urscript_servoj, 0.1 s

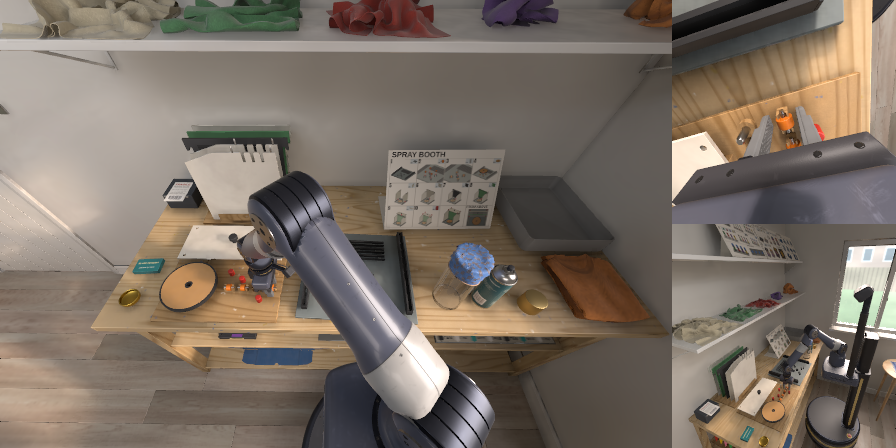R joints -46 61 77 0 43 -43, 415 362 26, 0 -1 -100, -100 2 0, 36. Torso joints 583. Base. Head 0 49. Camera 19 155 785, 66 0 -75, 0 -100 0
servoj([-0.7959, 1.0670, 1.3392, -0.0064, 0.7422, -0.7530])
rq_move(173)
set_torso([0.583])
set_base([0.000, 0.000, 0.0000])
set_head([0.0014, 0.8495])

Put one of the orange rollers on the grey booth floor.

servoj([-0.7935, 1.0647, 1.3454, 0.0025, 0.7340, -0.7621])
rq_move(233)
set_base([0.000, 0.000, 0.0002])
